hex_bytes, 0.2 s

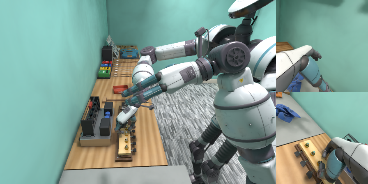R -53 664 698, 0 100 1, -87 1 -49, 12, tips 24 35 133, 26 81 135, 9 54 92. L 20 231 437, -70 56 44, 56 5 83, 119, tips 21 14 152, 30 -130 154, 6 -130 154. Base. Camera 738, 1 49 87, 100 -3 0

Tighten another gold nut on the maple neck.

8068078B38087F5645E6D800800800800800800800800800800800800800800800000800800800800800800800800800800800800
